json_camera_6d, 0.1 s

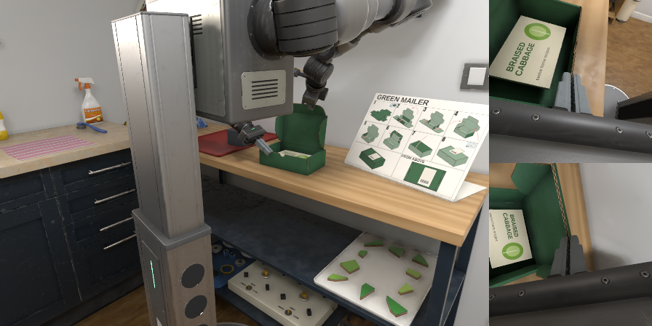R 254 -216 1203, 9 40 91, 47 -83 31, 2. L 93 -44 1238, 65 70 -31, -64 28 -72, 3. Base. Camera 429, -3 -94 -33
{"right": {"position": [0.254, -0.216, 1.203], "rotation": [-0.880, -0.398, 0.259, 0.466, -0.828, 0.312], "gripper": 0.002}, "left": {"position": [0.093, -0.044, 1.238], "rotation": [0.413, -0.661, -0.626, -0.642, 0.277, -0.715], "gripper": 0.003}, "base": [0.000, 0.000, 0.000]}

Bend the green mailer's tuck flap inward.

{"right": {"position": [0.254, -0.202, 1.209], "rotation": [-0.925, -0.302, 0.232, 0.334, -0.936, 0.113], "gripper": 0.000}, "left": {"position": [0.092, -0.043, 1.238], "rotation": [0.417, -0.660, -0.624, -0.645, 0.269, -0.715], "gripper": 0.000}, "base": [0.000, 0.000, 0.000]}
